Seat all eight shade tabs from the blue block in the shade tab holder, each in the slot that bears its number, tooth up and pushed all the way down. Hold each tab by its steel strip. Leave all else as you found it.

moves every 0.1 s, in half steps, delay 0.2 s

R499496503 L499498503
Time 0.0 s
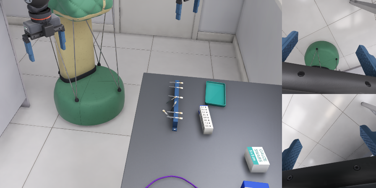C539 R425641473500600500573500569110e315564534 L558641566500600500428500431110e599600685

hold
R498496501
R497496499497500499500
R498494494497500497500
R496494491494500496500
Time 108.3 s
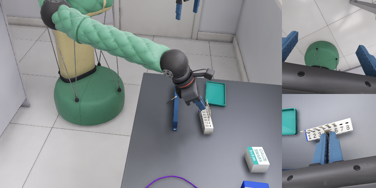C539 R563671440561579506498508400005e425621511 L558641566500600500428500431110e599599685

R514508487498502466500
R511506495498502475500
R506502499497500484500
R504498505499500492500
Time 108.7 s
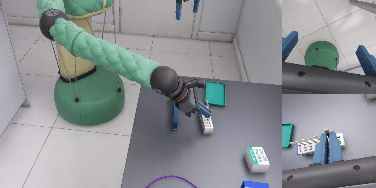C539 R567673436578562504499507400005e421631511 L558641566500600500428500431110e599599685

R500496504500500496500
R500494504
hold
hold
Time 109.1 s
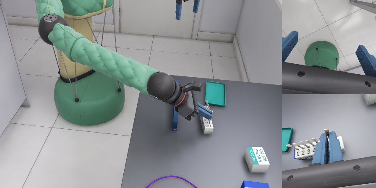C539 R567674436582557504500506400005e421633511 L558641566500600500428500431110e599599685

hold
hold
R500494504
R501492506
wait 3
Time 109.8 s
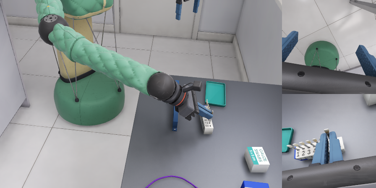C539 R568674436582557504500506400005e421633511 L558641566500600500428500431110e599599685

R499498503
R499500503
R497502503
R497500503
R497502503
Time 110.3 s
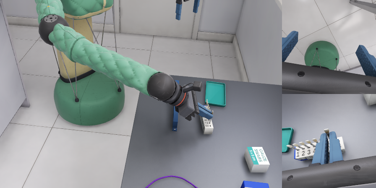C539 R568675436582557504500506400005e421633511 L558641566500600500428500431110e599599685

R500500504
R499500503
hold
hold
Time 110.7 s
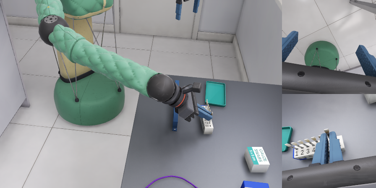C539 R568676436582557504500506400005e421634511 L558641566500600500428500431110e599599685

hold
R497498503501500497500
R497502503502500495500
R497506503500502496500
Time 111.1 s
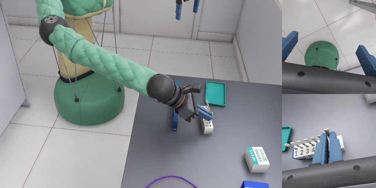C539 R568676436582557504500506400005e421634512 L558641566500600500428500431110e599599685

R500506504497502497500
R500506504494500501500
R500510504494498502500
R501506506495500504500
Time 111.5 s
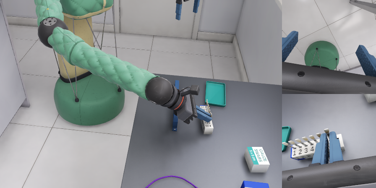C539 R567678436583555503500505400005e420637512 L558641566500600500428500431110e599599685

R500502504497500503504
R499496503498500501500
hold
R499496503
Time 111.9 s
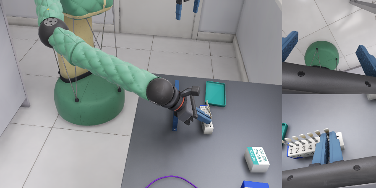C539 R568680436582557502500503400007e420637512 L558641566500600500428500431110e599599685

hold
hold
hold
hold
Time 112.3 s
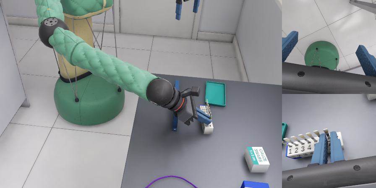C539 R568680436582557502500503400008e420637512 L558641566500600500428500431110e599599685

hold
hold
hold
hold
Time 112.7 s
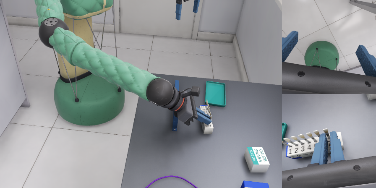C539 R568680436582557502500503400007e420637512 L558641566500600500428500431110e599599685

hold
hold
R497494503
R493494503
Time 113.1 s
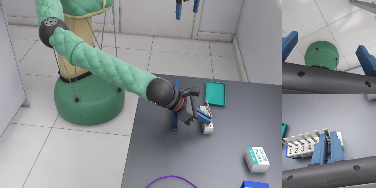C539 R568680436582557502500503400008e420637512 L558641566500600500428500431110e599599685

R485492504499500503506
R478486510502504510500
R469480520504506520500e499458494
R453478538504508529500e479442487
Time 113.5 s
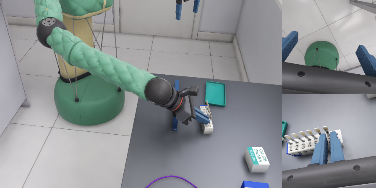C539 R565680436581559501499504400013e417635510 L558641566500600500428500431110e599599685

R439478557503510533500e465440485
R429486572504510535500e457436486
R426494580504510535500
R425502584504510535500
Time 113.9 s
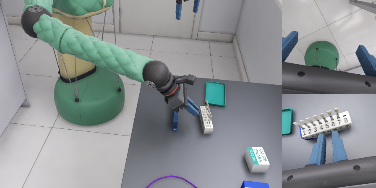C539 R554676447566575498491506401013e404619506 L558641566500600500428500431110e599598685

R431506587502512536500
R441510580502512536500
R451512569502512536500
R470514548503510532500
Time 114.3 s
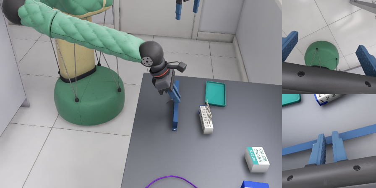C539 R540678464546589495481504402013e395607505 L558641566500600500428500431110e599598685

R488512527502508525500e550488509
R497506514501504517500
R501500506499502509500
hold
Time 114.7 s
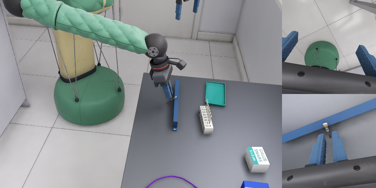C539 R535681470529596494474502403013e399601506 L558642566500600500427500431110e599599685

R499496503
hold
hold
hold
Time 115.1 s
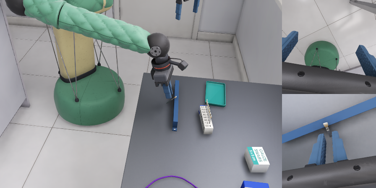C539 R535681470528596494474501403013e399601506 L558641566500600500428500431110e599599685

hold
hold
R499498503
hold
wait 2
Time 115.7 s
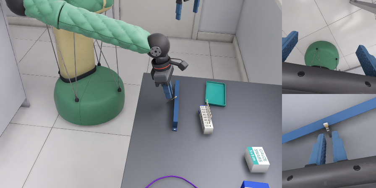C539 R536682470528596494474501403013e400601506 L558641566500600500428500431110e599599685

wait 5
R504502500503498501500
R509510501503496503500
R507512501
R505508502
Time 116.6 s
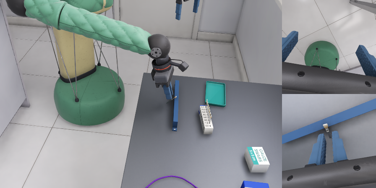C539 R536683470527596496475503403013e401602506 L558641566500600500428500431110e599599685

R501502502500498500500
R502500504
hold
hold
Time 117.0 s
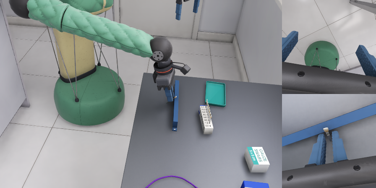C539 R537685470527596496477503403013e402604506 L558641566500600500428500431110e599599685

R501498502500500500493
hold
R499496503
hold
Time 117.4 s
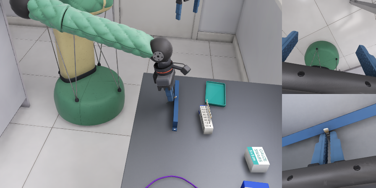C539 R537685470527596497477503403005e403604506 L558641566500600500428500431110e599599685

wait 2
R497490503
R494484502
R491476504
R488470503499500498500
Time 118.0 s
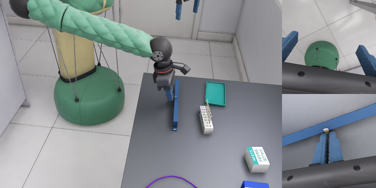C539 R537684470527596497477503403005e402603506 L558641566500600500428500431110e599599685

R496462495500498489500
R508458483500494480500
R528458464501490471500
R546462441499490468500
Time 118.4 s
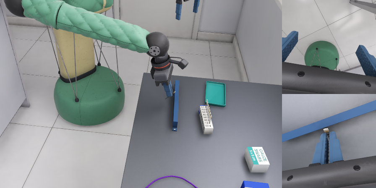C539 R536677468534594497479504402005e397602505 L558641566500600500428500431110e599599685

R559470424498490466500e545552504
R567478419498490466500e565562509
R571486417498490466500e582568515
R574494418498492466500 L500496504e498508490
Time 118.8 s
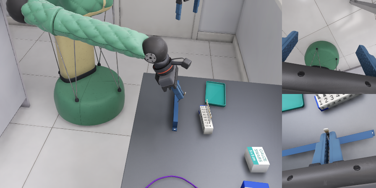C539 R548671453555584500488508401005e402610506 L558641566500600500428500431110e599599685

R572502425496492465500 Le499502492
R568506431495492463500
R551518456497494468500
R535516476498496475500
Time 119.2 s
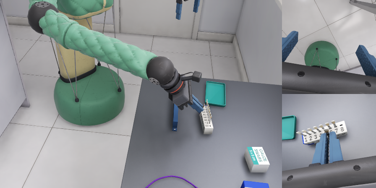C539 R564672435575566504498508400005e419623510 L558641566500600500428500431110e599598685

R518508492497498484500 L499496503
R507502501496500491500
hold
R498496505499500498500
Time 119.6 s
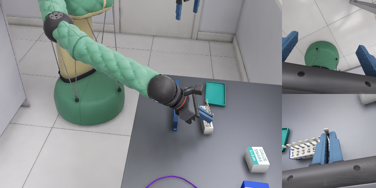C539 R568674432581558504500507400005e425631512 L558641566500600500428500431110e599598685

hold
hold
R499498503
R497500503
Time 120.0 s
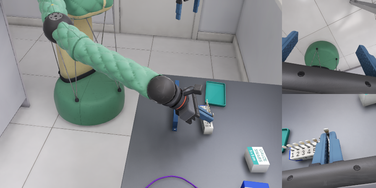C539 R568675432582557504501507400005e425632513 L558641566500600500428500431110e599598685

R497500503
R497500503
R500500504
R500502504
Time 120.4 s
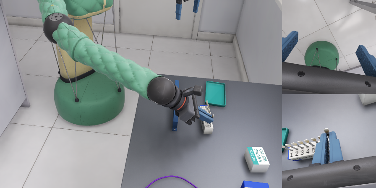C539 R568676432582557504500507400005e425632513 L558641566500600500428500431110e599598685

hold
R497496503
hold
hold
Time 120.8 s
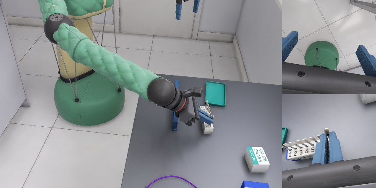C539 R568677432582557504500507400005e426633513 L558641566500600500428500431110e599598685

hold
hold
hold
R497498503501500497500
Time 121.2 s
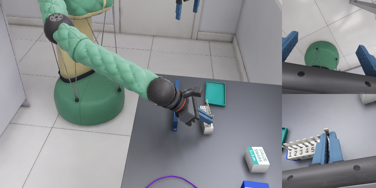C539 R568677432582557504500507400005e426633513 L558641566500600500428500431110e599598685

R497502503502500495500
R497506503500502496500
R498504505497502499500
R498508505494500502500
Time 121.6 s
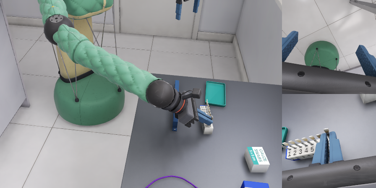C539 R568678432583555504500508400005e425634513 L558641566500600500428500431110e599598685

R500512504494500502500
R501510506494500502500
R500506504497500503504
hold
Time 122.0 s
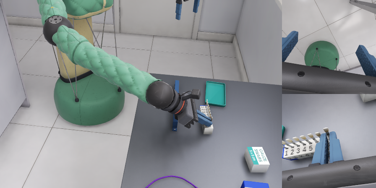C539 R568680432583556502500504400005e424635513 L558641566500600500428500431110e599598685

hold
R497494503498500501500
hold
hold
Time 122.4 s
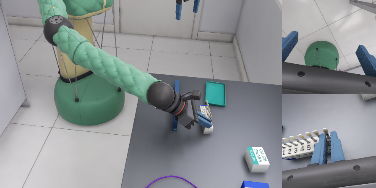C539 R568681432582557502500503400008e425635513 L558641566500600500428500431110e599598685

hold
hold
hold
hold
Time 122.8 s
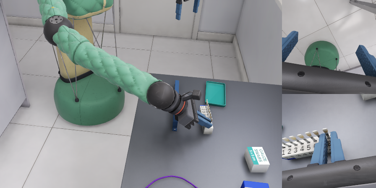C539 R568681432582557502500503400008e425635513 L558641566500600500428500431110e599598685

hold
R497494503
R491494504
R483490505500500500532
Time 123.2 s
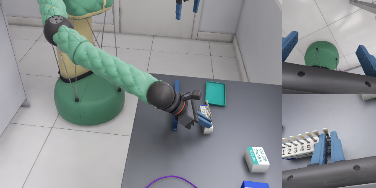C539 R568681432582557502500503400008e425635513 L558641566500600500428500431110e599598685

R468476507
R455458513497500499500
R439444520
R437436530496500500500
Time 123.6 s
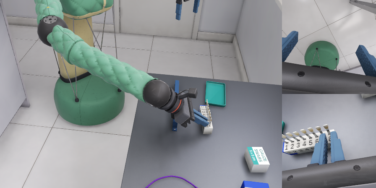C539 R562677433582557502500503400030e415633510 L558641566500600500428500431110e599598685

R446440527
R464450522498500501500
R482466514498500501500
R493480509
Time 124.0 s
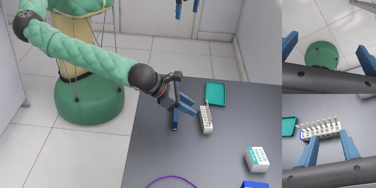C539 R551666438582557500500500400040e398626506 L558641566500600500428500431110e599598686

R500488504 L501498502
hold
R499494503
hold
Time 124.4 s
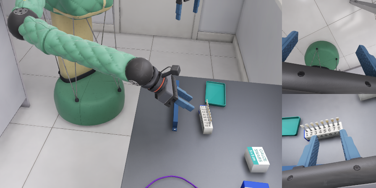C539 R550664439582557499499500400040e396625505 L558641566500600500427500431110e599599685

hold
R500494504
L499498503
hold
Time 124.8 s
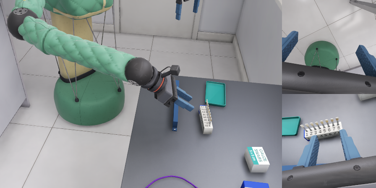C539 R550664439582557500500500400040e396625505 L558641566500600500428500431110e599599685

hold
hold
hold
hold
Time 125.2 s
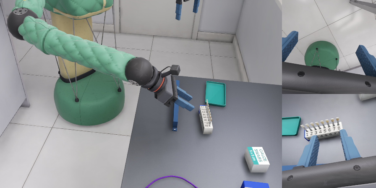C539 R550664439582557500500500400040e396625505 L558641566500600500428500431110e599599685

hold
hold
hold
hold
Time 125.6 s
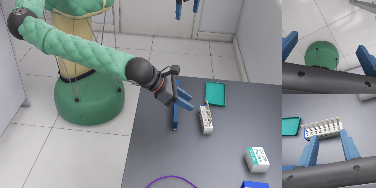C539 R550664439582557500500500400040e396625505 L558641566500600500428500431110e599599685

done
